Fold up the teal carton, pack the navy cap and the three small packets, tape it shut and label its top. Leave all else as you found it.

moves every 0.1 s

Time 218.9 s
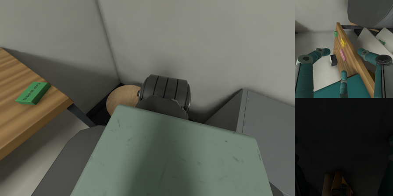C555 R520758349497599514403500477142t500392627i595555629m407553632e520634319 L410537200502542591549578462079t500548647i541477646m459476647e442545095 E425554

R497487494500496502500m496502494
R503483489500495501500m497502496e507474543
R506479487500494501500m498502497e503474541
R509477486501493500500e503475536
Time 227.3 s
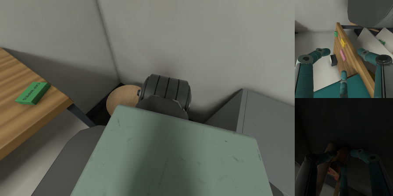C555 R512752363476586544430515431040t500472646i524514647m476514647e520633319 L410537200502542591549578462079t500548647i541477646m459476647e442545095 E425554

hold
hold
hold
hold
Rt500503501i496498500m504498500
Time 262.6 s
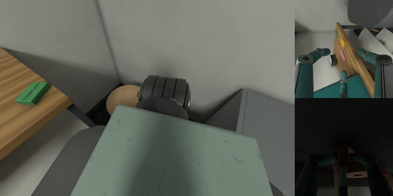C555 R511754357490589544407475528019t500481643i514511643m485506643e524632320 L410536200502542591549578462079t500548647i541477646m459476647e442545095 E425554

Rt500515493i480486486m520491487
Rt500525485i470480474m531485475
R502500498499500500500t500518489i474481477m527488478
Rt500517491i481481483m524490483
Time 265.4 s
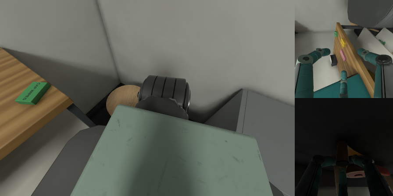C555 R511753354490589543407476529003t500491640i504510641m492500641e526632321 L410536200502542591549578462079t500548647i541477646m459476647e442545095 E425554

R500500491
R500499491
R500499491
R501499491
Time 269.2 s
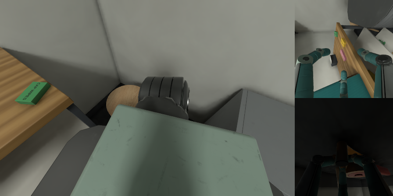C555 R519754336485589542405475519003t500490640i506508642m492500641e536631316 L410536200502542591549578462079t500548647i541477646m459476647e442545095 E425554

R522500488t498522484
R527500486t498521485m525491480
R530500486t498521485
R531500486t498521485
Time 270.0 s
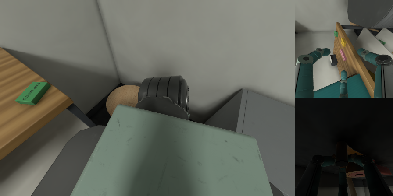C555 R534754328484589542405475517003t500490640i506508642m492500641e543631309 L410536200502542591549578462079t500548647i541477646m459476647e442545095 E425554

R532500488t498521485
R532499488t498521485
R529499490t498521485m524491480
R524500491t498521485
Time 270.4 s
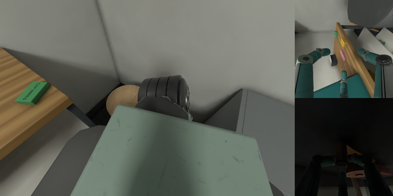C555 R544753324484589542405475518003t500490640i506508642m492500641e546631305 L410536200502542591549578462079t500548647i541477646m459476647e442545095 E425554

R517500494t498521485i485470476
Rt498521485
Rt498521485
Rt498521485i484470476
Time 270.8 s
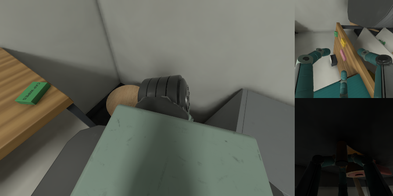C555 R547754323484589542405475517003t500490640i507508642m492500641e547632302 L410536200502542591549578462079t500548647i541477646m459476647e442545095 E425554

Rt499521485
Rt499521485
Rt499520486i483472477m523491482
Rt499510494i488488490m512495492
Rt500499500i500500501m501500500
Rt500498500i502500500m499501500
Rt500497501i503500500m498501500
hold
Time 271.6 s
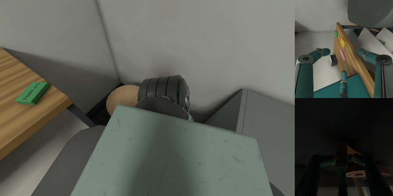C555 R548753323484589542405475517007t500489640i508510643m489501642e547632302 L410536200502542591549578462079t500548647i541477646m459476647e442545095 E425554

Rt500498500
hold
Rt500500499m501501499
Rt500494503i509502502m493507502
Rt500491505i513503503m489511504
Rt500490505i513503503m487513505
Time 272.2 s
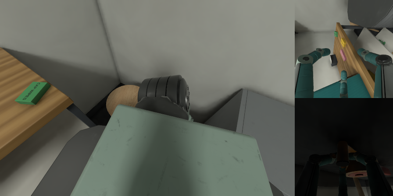C555 R548754323485589543405475517017t500483642i514511644m485504642e546632302 L410536200502542591549578462079t500548647i541477646m459476647e442545095 E425554

Ri506502502m490512504
Rt500493501i505503501m489512502
R500499500m492510501
Rt500496500
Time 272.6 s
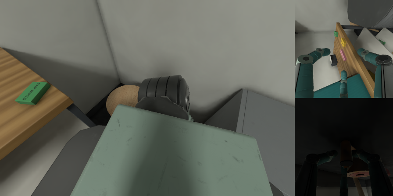C555 R548754323485589543405475517045t500472646i525514646m469519647e546632302 L410536200502542591549578462079t500548647i541477646m459476647e442545095 E425554

Rt500497500i502501500m497504500
Rt500496500i503502500m498503500
Rm499501500
R500498500t500496500i504502500m498501500
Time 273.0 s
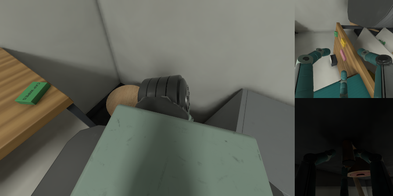C555 R548753323485589543405475517053t500468646i527516646m466522647e547632302 L410536200502542591549578462079t500548647i541477646m459476647e442545095 E425554

R500494500m499500500
R501488500t500496500i503502500m501498499
R501483500i503501500m502497499
R501478500t500497500i503502500m501498500e521480526
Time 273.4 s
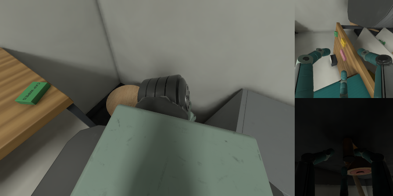C555 R548751323485589543405475517058t500464646i531518647m467520646e550629306 L410536200502542591549578462079t500548647i541477646m459476647e442545095 E425554

R499475500i502501500
R500472500t500497500i503502500m498500500
R501471500t500498500i501501500m499500500
R499476502498497499500t500497500i502501500m498501500
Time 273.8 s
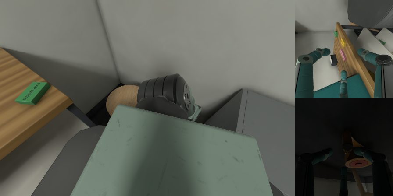C555 R548744322485589543405475517062t500461646i534520647m466520647e557622314 L410536200502542591549578462079t500548647i541477646m459476647e442545095 E425554

R496484504497492497500t500499500
R494491506495488496500t500498500i502501500m498501500
R493496506494486495500
R493498507494486494500t500498500i502501500m498501500
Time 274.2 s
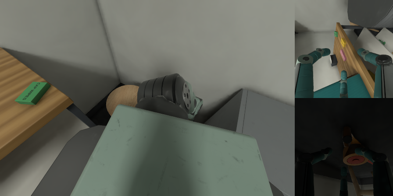C555 R546739324484591537402480509066t500459646i535521647m464521647e558618321 L410536200502542591549578462079t500548647i541477646m459476647e442545095 E425554

R493498507494486494500m499501500
R493498507494486494500t500498500i502501500m499501500
R493498507493485494500m499501500
R493498508493485494500m498501500
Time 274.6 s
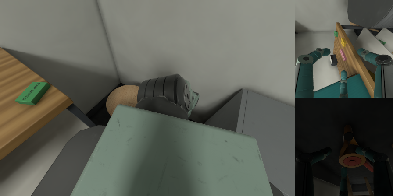C555 R544739326485595529401486494070t500457646i537521646m463521646e555616328 L410536200502542591549578462079t500548647i541477646m459476647e442545095 E425554

R493498508493485494500i501501500
R493498507494485494500t500499500i502501500
R493498508494485494500i501501500
R493498507494485494500t500498500i502501500m498501500
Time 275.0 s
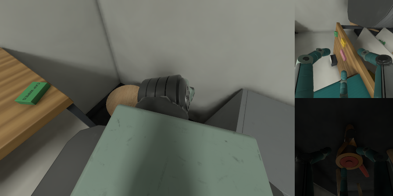C555 R542738328488597520403492479072t500456646i538522646m462522646e551613335 L410536200502542591549578462079t500548647i541477646m459476647e442545095 E425554

R493498507493486494500i501500500m499501500
R493498507493486494500t500498500i502501500m498501500
R493498507493486494500
R493498508494485494500
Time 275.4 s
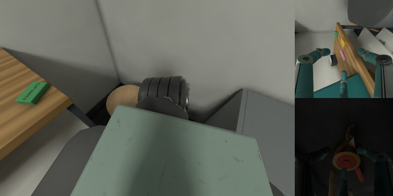C555 R540738330492599511407496465076t500454646i540523646m460523646e545612340 L410536200502542591549578462079t500548647i541477646m459476647e442545095 E425554

R492498507494485494500
R492498507494485493500t500498500i501501500m498501500
R492498507494486493500
R494498506495488495500
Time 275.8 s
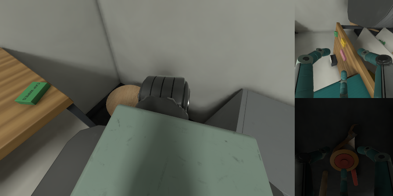C555 R538738331497600503413499450079t500452646i541524646m459524646e537611345 L410536200502542591549578462079t500548647i541477646m459476647e442545095 E425554

hold
hold
hold
hold
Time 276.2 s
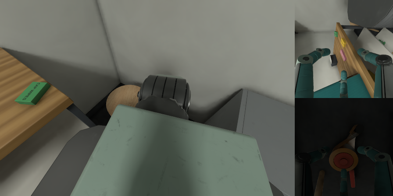C555 R537737332500600500417500444080t500452646i541524646m458524646e534610347 L410536200502542591549578462079t500548647i541477646m459476647e442545095 E425554

hold
Rt500498501i503501501m498501501
Rt500489503i510506502m490505502
Rt500477503i520512502m480511502
Rt500473500i525514500m476514500
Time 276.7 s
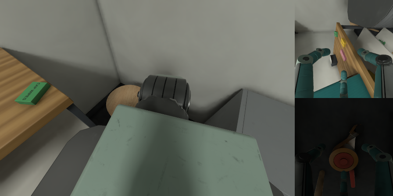C555 R537737332500600501417500445115t500434649i556533649m444532649e534610347 L410536200502542591549578462079t500548647i541477646m459476647e442545095 E425554

Rt500477497i520511498m481511498
Rt500489497
hold
Rt500499500i501501499
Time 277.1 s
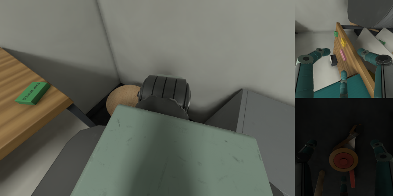C555 R537737332500600501417500445142t500418646i571541647m430540647e534610347 L410536200502542591549578462079t500548647i541477646m459476647e442545095 E425554

R500500500t500501500i499499499m501500499
R497501502t500502500i498499500m501500500
R493502504i499500500
R490503507t500504501i495497502m505497502
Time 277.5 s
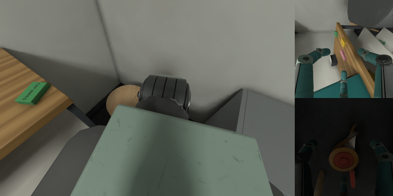C555 R536738333500600500417500445142t500420647i569540647m431540647e534610347 L410536200502542591549578462079t500548647i541477646m459476647e442545095 E425554

R488504508t500513504i482490505m518489505
R487504509t500502501i498499501m502499501
R487504509t500513502i484491503m516491503
R486504509t500497497i505503496m495503496
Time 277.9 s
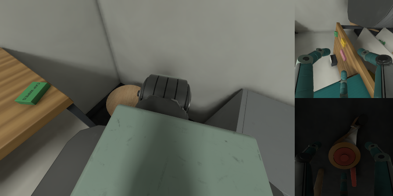C555 R532739336500600500417500445116t500432649i556532651m444532651e531611347 L410536200502542591549578462079t500548647i541477646m459476647e442545095 E425554

R487504509t500497497
R489504507t500504500i496498500m503498500
R493502505t500499499i504502498m496502498
Ri504502499
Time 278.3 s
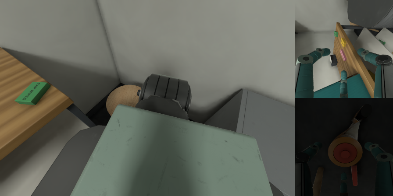C555 R529741338500600500417500445120t500431648i558534649m441534649e528612347 L410536200502542591549578462079t500548647i541477646m459476647e442545095 E425554

Rt500495499
hold
hold
R500503499
R499507498499500500500
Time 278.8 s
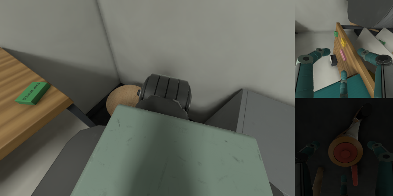C555 R528741338500600501417500445132t500426647i564537647m436537646e528612347 L410536200502542591549578462079t500548647i541477646m459476647e442545095 E425554

R499514496
R498518496t500501500m501500500
R499521496
R499522498t500501500m502499501
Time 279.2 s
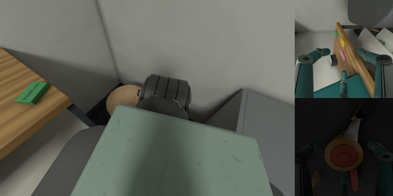C555 R528745337500600499417500445131t500426647i564537647m436537646e527617342 L410536200502542591549578462079t500548647i541477646m459476647e442545095 E425554

R499521500i499500500m500500501
R500519500
R501514500
R501510499
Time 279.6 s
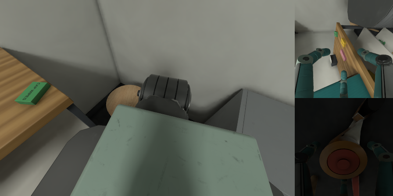C555 R528752337500600499417499444130t500427647i563537647m436537647e526623335 L410536200502542591549578462079t500548647i541477646m459476647e442545095 E425554

hold
hold
hold
Rt500503500i498498500m502499500
hold
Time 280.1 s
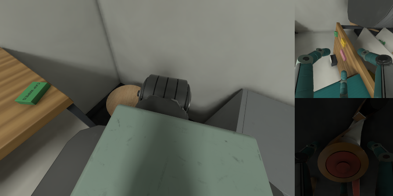C555 R528754337500600500417500445127t500429647i562536647m438536647e526625333 L410536200502542591549578462079t500548647i541477646m459476647e442545095 E425554

Rt500503501i496497501m503498501
Rt500515502i480489502m520489502
Rt500502500i496498500m503498500
Rt500512500i483491500m516490500
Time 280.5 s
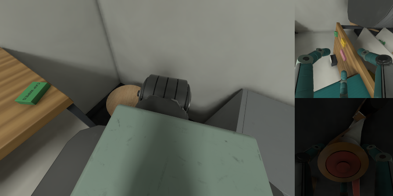C555 R528754337500600500417500445107t500437648i551530648m447531649e526625333 L410536200502542591549578462079t500548647i541477646m459476647e442545095 E425554

Rt500493498i504502498m495503498
Rt500495499i508505498m494503498
Rt500498499i502501499m498502499
Ri503502499m500500499
Rt500505500i498499500m502499500
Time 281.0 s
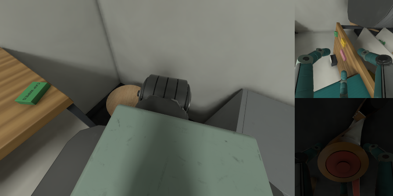C555 R528754337500600500417500445111t500436647i554531647m445532647e526625333 L410536200502542591549578462079t500548647i541477646m459476647e442545095 E425554

Rt500506500i498499500
Rt500513500i486492500m512493501
Rt500503500i495497500m505497500
Rt500515500i480489499m521488499
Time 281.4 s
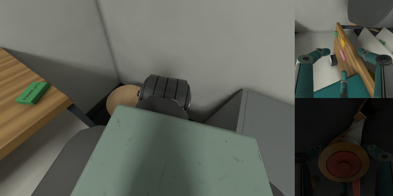C555 R528754337500600500417500445103t500440647i550529647m448530647e526625333 L410536200502542591549578462079t500548647i541477646m459476647e442545095 E425554

Rt500530497i462478492m539477492
Rt500539493i453473485m548472486
Rt500533494i459476488m542475489
Rt500534494i458476488m544475488
Rt500536493i455474486m546473486
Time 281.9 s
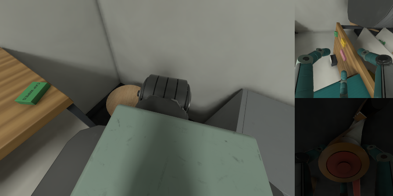C555 R528754337500600500417500445099t500442647i549528647m449530647e526625333 L410536200502542591549578462079t500548647i541477646m459476647e442545095 E425554

Rt500534494i457475487m544474487
R501499500500500499500t500533495i459476488m543474489
Rt500536493i455473485m547472485
Rt500537493i454473484m548471485
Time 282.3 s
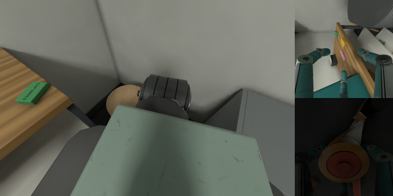C555 R528754337500600499417500445099t500443647i549528647m449530647e526625333 L410536200502542591549578462079t500548647i541477646m459476647e442545095 E425554

hold
Ri453473484
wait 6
R500498500
R499495500
R499491500
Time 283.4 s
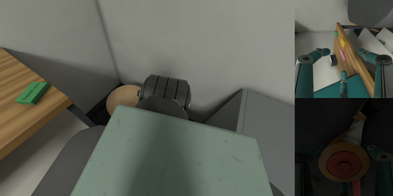C555 R528754337500600499417500445099t500443647i549529647m449530647e526625333 L410536200502542591549578462079t500548647i541477646m459476647e442545095 E425554

R499486501501500500500
R500483501
R500481501
R500483501500500501500
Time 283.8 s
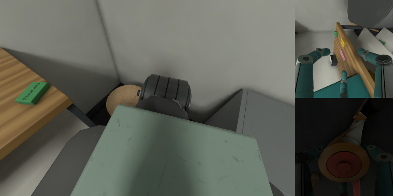C555 R528749337501600500417501445099t500443647i549529647m449530647e525621339 L410536200502542591549578462079t500548647i541477646m459476647e442545095 E425554

R500486501
hold
hold
R500497499
